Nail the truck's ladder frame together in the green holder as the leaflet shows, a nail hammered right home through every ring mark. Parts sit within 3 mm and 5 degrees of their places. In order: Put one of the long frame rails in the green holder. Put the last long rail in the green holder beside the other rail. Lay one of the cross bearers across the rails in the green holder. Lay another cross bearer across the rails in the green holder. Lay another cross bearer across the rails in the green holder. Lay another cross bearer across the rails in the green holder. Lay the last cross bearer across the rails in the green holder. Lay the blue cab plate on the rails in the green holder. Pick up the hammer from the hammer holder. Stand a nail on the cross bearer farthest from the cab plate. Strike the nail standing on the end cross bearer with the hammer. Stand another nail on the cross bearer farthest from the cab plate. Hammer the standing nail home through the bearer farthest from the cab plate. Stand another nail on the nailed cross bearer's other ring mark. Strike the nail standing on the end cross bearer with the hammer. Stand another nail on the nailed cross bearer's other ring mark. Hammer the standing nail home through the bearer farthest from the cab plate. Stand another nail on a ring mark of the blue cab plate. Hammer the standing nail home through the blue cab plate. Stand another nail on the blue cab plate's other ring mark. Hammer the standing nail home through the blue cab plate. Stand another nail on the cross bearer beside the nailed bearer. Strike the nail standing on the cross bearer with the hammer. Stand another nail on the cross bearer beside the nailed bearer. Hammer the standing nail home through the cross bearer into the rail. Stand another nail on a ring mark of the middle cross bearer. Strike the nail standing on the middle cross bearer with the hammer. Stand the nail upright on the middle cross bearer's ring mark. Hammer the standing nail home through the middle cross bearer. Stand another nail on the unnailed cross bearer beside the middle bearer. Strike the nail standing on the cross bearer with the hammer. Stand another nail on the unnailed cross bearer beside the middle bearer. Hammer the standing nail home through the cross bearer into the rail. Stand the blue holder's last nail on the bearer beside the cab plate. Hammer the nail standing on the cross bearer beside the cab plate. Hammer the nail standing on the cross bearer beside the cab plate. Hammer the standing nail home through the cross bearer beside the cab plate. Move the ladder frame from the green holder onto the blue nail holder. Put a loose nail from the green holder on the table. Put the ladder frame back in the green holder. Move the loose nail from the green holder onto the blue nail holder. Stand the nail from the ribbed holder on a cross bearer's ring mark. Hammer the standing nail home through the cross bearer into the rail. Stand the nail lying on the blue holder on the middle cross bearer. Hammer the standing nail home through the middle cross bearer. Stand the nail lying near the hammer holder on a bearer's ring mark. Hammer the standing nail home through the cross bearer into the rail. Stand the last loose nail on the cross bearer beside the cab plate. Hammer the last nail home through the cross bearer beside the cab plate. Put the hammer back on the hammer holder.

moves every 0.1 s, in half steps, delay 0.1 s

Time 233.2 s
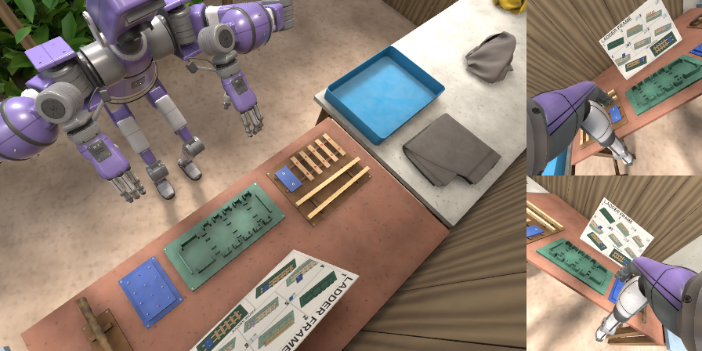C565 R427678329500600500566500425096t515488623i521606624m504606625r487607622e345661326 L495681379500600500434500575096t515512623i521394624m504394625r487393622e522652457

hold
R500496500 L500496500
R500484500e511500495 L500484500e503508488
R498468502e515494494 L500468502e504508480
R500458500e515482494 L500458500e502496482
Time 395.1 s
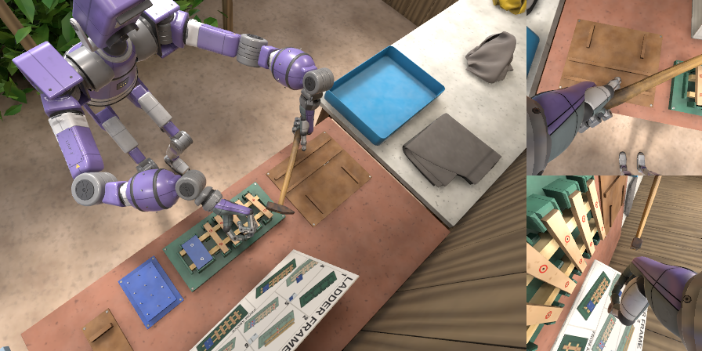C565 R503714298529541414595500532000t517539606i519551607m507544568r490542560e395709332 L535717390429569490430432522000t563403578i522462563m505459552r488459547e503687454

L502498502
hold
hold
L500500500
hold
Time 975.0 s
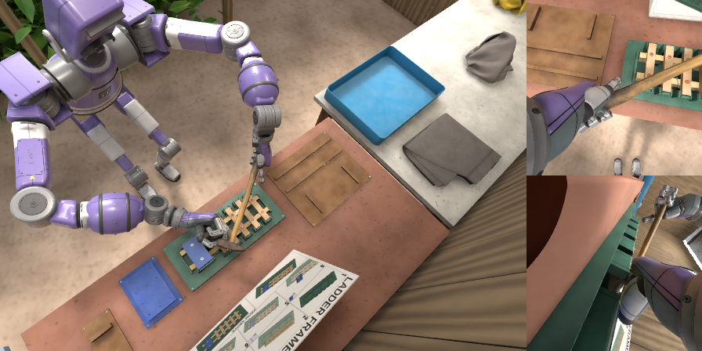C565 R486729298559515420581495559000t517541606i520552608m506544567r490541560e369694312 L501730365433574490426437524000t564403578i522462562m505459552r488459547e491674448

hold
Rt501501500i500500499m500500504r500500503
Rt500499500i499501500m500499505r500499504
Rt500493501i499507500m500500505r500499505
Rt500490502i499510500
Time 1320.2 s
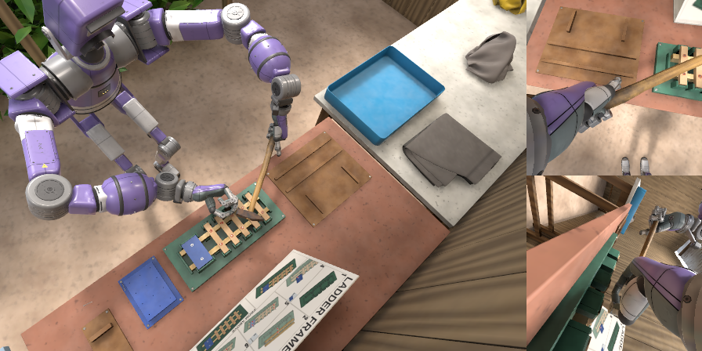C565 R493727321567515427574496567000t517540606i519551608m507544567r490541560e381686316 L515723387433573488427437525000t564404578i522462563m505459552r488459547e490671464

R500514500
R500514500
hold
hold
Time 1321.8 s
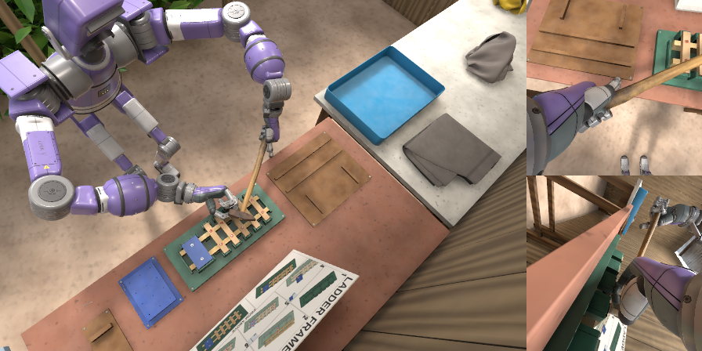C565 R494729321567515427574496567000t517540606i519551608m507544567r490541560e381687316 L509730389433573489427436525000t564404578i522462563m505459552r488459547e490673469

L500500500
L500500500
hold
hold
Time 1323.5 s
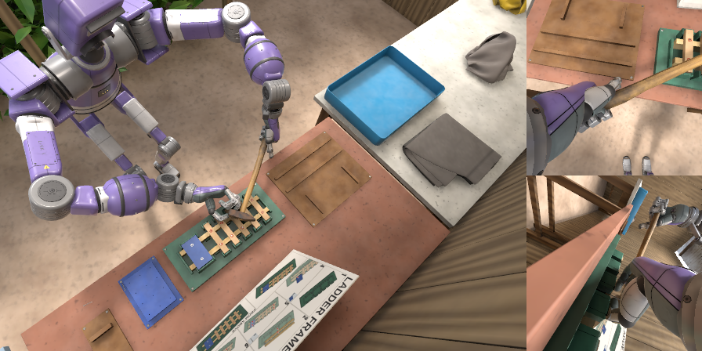C565 R493729322567515427574496567007t517531607i518563608m507543573r490540565e380687316 L509730389434574489426437524000t564404578i522462562m505459552r488459547e490673468

R479466522495500510500e498448498
R489444511492500517500
R496438481490500521500
R499446452492500519500
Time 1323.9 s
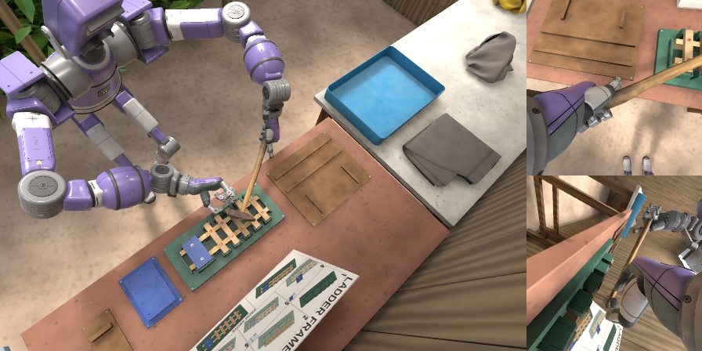C565 R489720325566517427574505567007t517531607i518563608m507543574r490540566e379673315 L509730389434574489426437524000t564404578i522462562m505459552r488459547e490673468

R500466426495502511500
R501488418
R499504432
R501512458
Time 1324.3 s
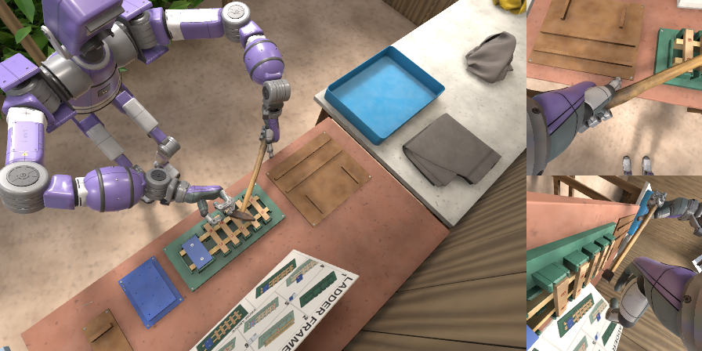C565 R490715310564519425574513566007t517531607i518563608m507543574r490540566e375670314 L509730389434574489426437524000t564404578i522462562m505459552r488459547e490673468

R500508480
hold
hold
hold
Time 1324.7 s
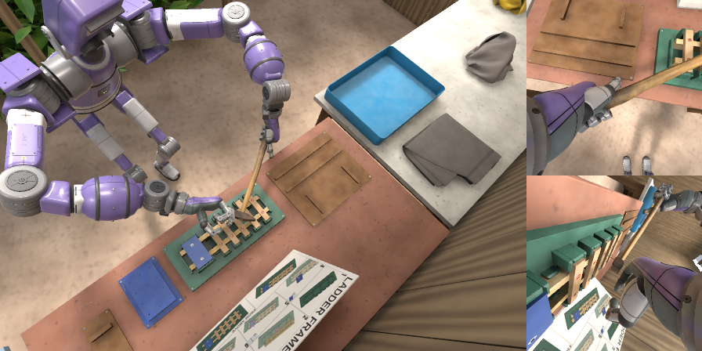C565 R490716306564519425574513566007t517531607i518563608m507543574r490540566e374671314 L509730389434574489426437524000t564404578i522462562m505459552r488459547e490673468

R500506502
R500510502502500498500
R500510502
R500508498
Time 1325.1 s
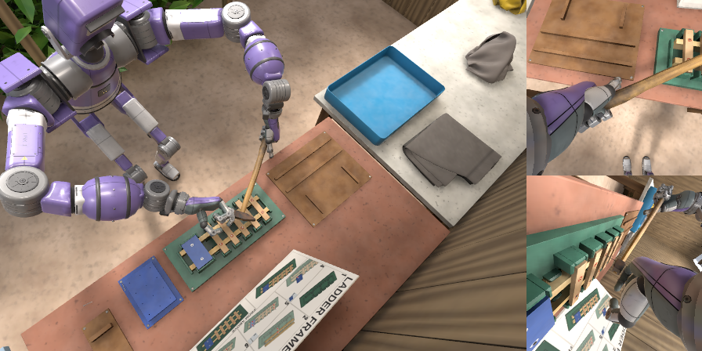C565 R490717306564519426574512567007t517531607i518563608m507543574r490540566e374673314 L509730389434574489426437524000t564404578i522462562m505459552r488459547e490673468

R500510498
R500510500
R500512500i500499499
R498516498
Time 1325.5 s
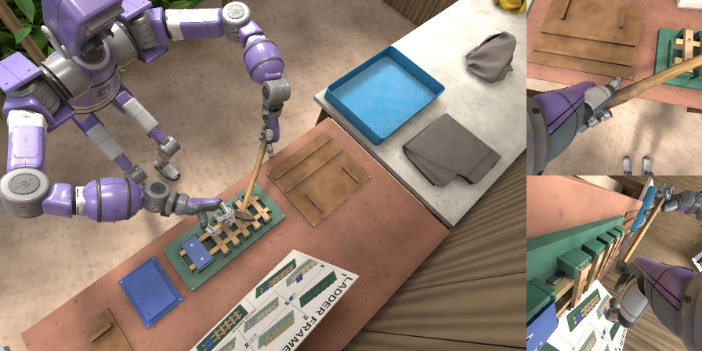C565 R490718306564519426574511566007t517531607i518563608m507543574r490540566e374674314 L509730389434574489426437524000t564404578i522462562m505459552r488459547e490673468

R498520498
R498524498
R498526498
R498530498
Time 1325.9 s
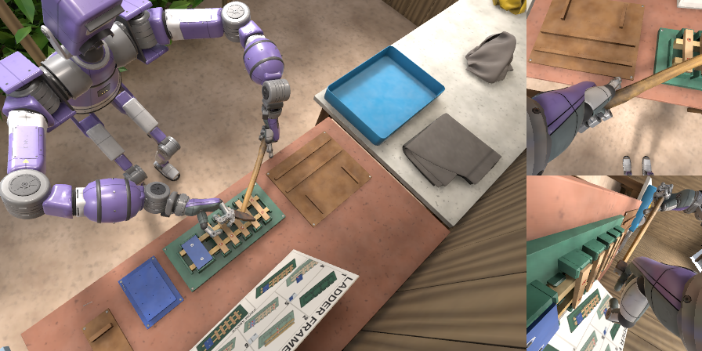C565 R490719306564519426574509567007t517531607i518563608m507543574r490540566e374676313 L509730389434574489426437524000t564404578i522462562m505459552r488459547e490672468

hold
hold
hold
hold
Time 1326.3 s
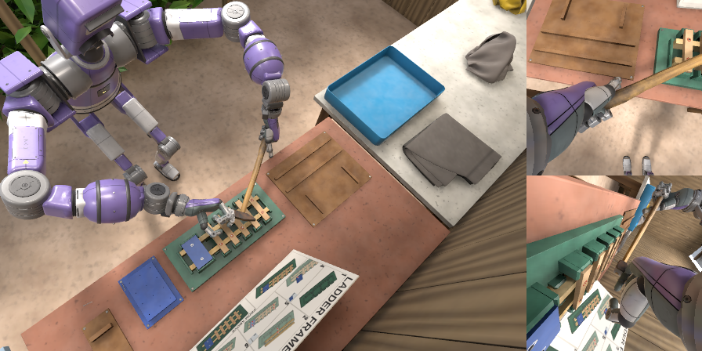C565 R490719306564520426574508567007t517531607i518563608m507543574r490540566e374676313 L509730389434574489426437524000t564404578i522462562m505459552r488459547e490673468

R498528498
R498530498i501498500
R498532498
R498536496
R496538496
R496540496
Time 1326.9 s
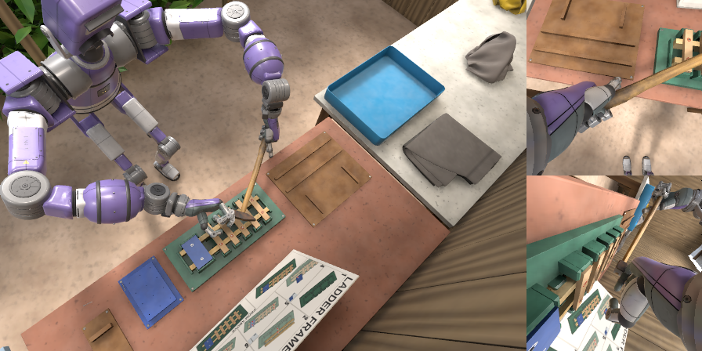C565 R490720306565520426574507567007t517531607i518563608m507543574r490540566e374677313 L509730389434574490426437523000t564404578i522462562m506459552r488459547e490673468

hold
R496538496
R496540496
R496542496i501498499
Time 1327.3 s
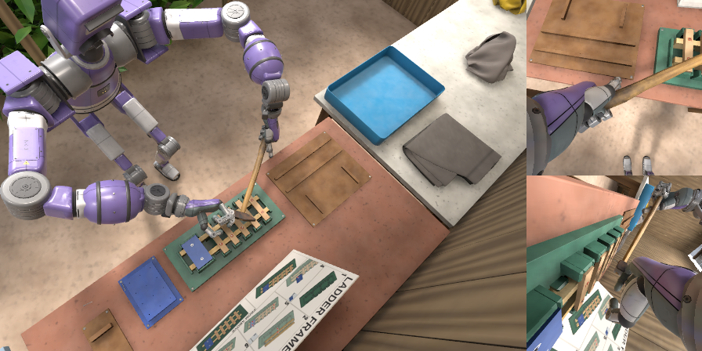C565 R490720306565520426574506567007t517531607i518563608m507543574r490540566e373678313 L508730389434574490426437523000t564404578i522462562m506459552r488459547e490672468

L504502498498502500500
R496544496
hold
hold
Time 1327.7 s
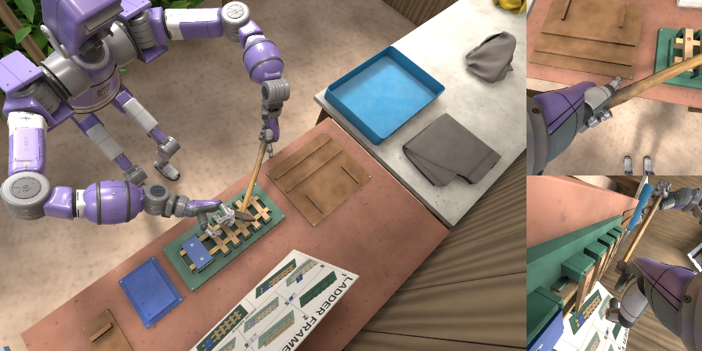C565 R490720306565521427574506567007t517531607i518563607m507543574r490540566e373678313 L509730389434574490426437523000t564404578i522462562m506459552r488459547e490672468

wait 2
R496544496
R496546496
R496548496i501497500
R496550496
R496552496
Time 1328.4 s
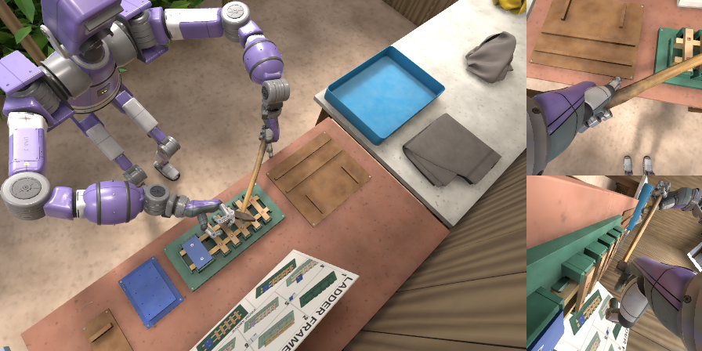C565 R490720306565521427574505567007t517531607i518563608m507543574r490540566e373679313 L508730389434574490426437523000t564404578i522462562m506459552r488459547e490672468

R497554494
R497556494
hold
hold
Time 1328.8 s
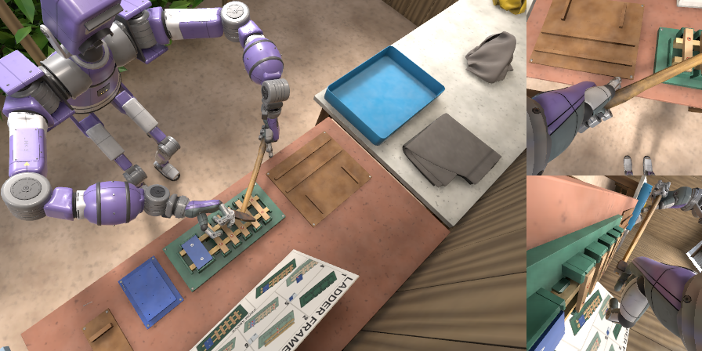C565 R490720306565521427574504567007t517531607i518563608m507543574r490540566e373680313 L508730389434574490426437523000t564404578i522462562m506459552r488459547e490672468

hold
hold
R510456505e517430510
R522354517e521352526
R528308519e516340540
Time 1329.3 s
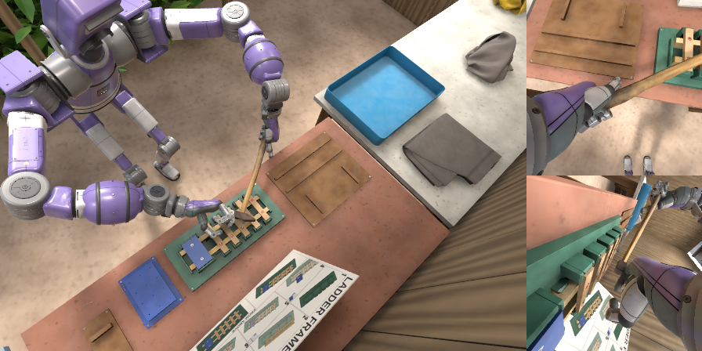C565 R491713306564522427574507567006t517531607i518561608m507543574r490540566e375666315 L509730388434574490426437523000t564404578i522462562m505459552r488459547e490672468

R512382517i499502500e508398533
R500468500498502502500t501505500i500496501e503468512
R494518483504510502500e498510496
R487530474508518501500e497526490
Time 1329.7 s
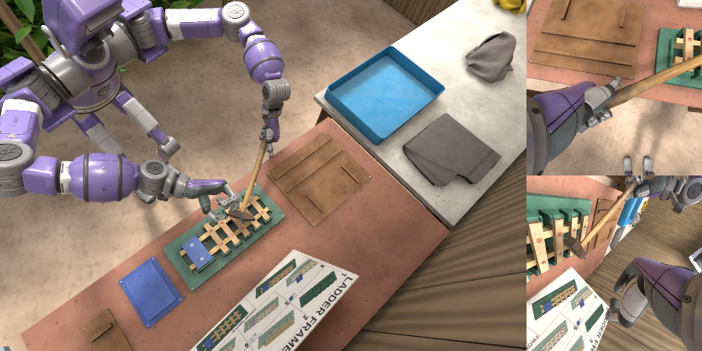C565 R493693308563521425575511566003t517533607i518559608m507543574r490540566e376654319 L509730389434574490426437524000t564404578i522462562m505459552r488459547e490673468

R479540468514524500500t500503500i501494500e495526489
R474550461516528500500i501494499
R477550457516528500500t500502500 L500500500500500498500
R476550459518528500500t500502499
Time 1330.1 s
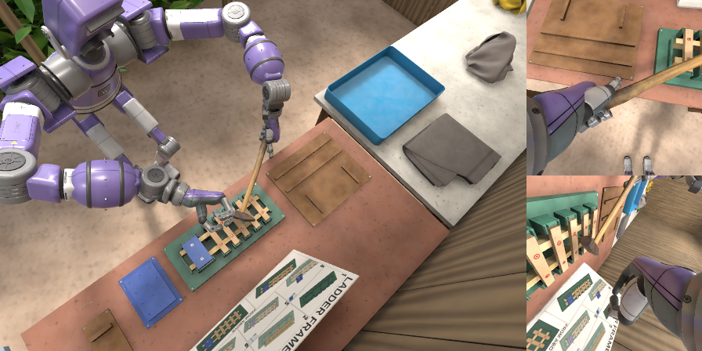C565 R488702300549529417585505552000t518537607i519552608m507543574r490540566e375660317 L509730389434574490426437524000t564404578i522462562m505459552r488459547e490672468

R476548461518528500500t500503500
R480542466514524502500t500504500
R485532472510518501500t500504500
R492520483506512501500t500501499i500498499
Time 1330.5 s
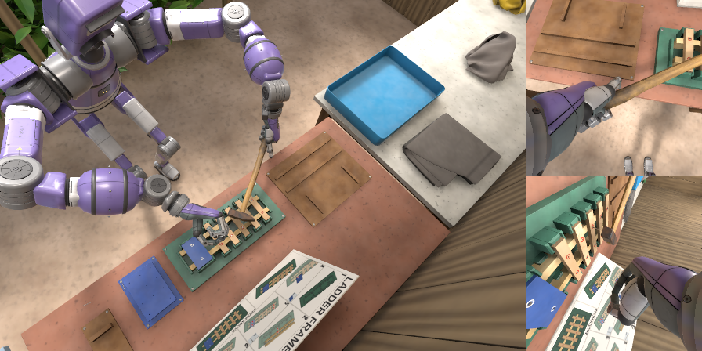C565 R483712292532539414594500535000t518539607i519552608m507543574r490540566e376664316 L509730389434575490426438524000t564404578i522462562m505459552r488459547e490672468

R495508493504506500500t500502498i500497498m500500498r500500498
R498502500m500500497r500500497 L500500500
R500500500m500500497r500500497
Rm500500497r500501497
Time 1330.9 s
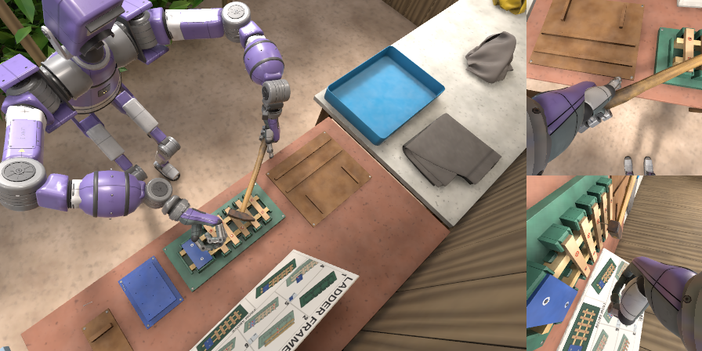C565 R482714290529541414595500532000t518540606i519551607m507543572r490540563e376665316 L509730389434575490426438524000t564404578i522462562m505459552r488459547e490672468

L500492500
Rm500500498 L500474500
L500458500
L500446498
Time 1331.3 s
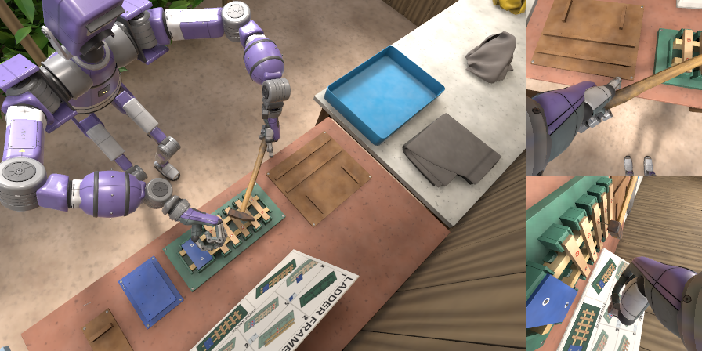C565 R482714290529541414595500532000t517540606i519551607m507543569r490541561e376665316 L509727389434575491426437523000t564404578i522462563m505459552r488459547e490671468

L500444498496498496500
Rt500501499 L504448498490498485500
L504454500485496470500
L496456502482492458500e488472553
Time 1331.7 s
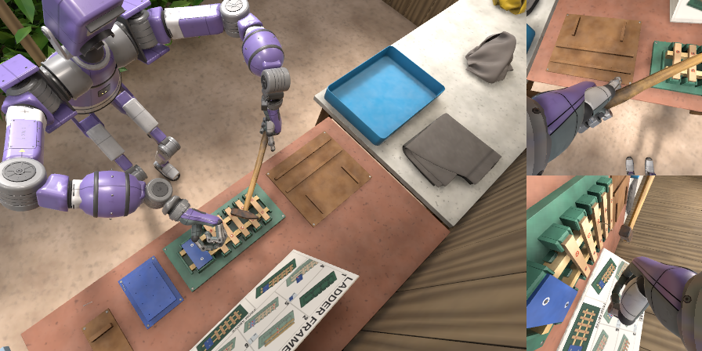C565 R482714290529541414595500532000t517539606i519551607m507543569r490541561e376665316 L510716389441580489420444523000t564404578i522461563m505459552r488460546e489666471

L486454502480488447500
L481456504478488445500
L483456504480490445500
L483458504482490446500e493504529
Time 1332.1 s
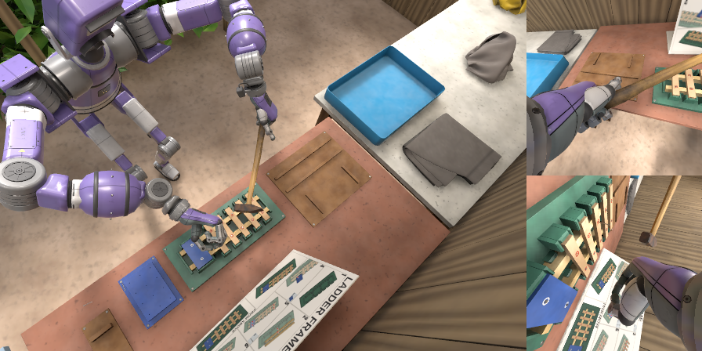C565 R482714290529541414595500532000t517539606i519551607m507543569r490541561e376665316 L508707389477594475404482521000t564404578i522461563m505459552r488460546e486661482

L484460502482488446500e496506516
L484460502480488445500e497502508
L484460502480490443500
L484462502482490444500
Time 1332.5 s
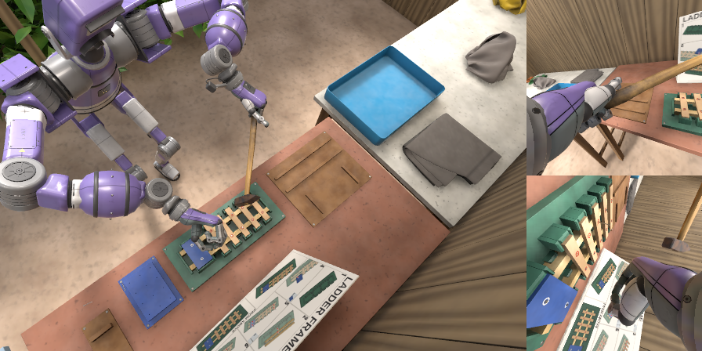C565 R482714290529541414595500532000t517539606i519551607m507543569r490541561e376665316 L506698389519592465404525512000t565404579i522462563m505459552r488460547e485662484

L486464502482488446500
L486464500482488448500
L486470500483490454500
L490476501486494464500e503496470
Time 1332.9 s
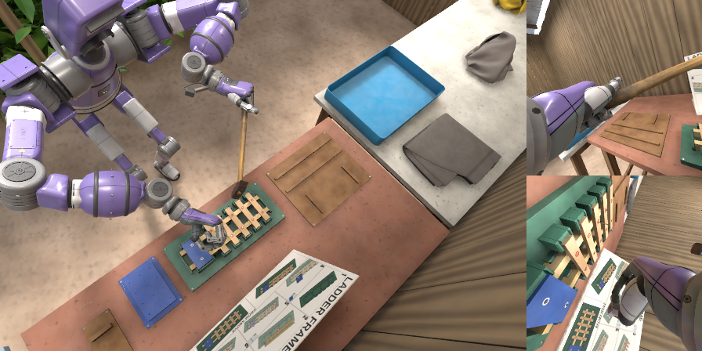C565 R482714290529541414595500532000t517539606i519551607m507543569r490541561e376665316 L504690389555573459420560501000t565405579i522462563m505459552r488459547e487662477

L495432491470494477500e498484480
L498314468428494492500e490456485
L496310467427498502500e487454489
L497524508504500500500e502508502
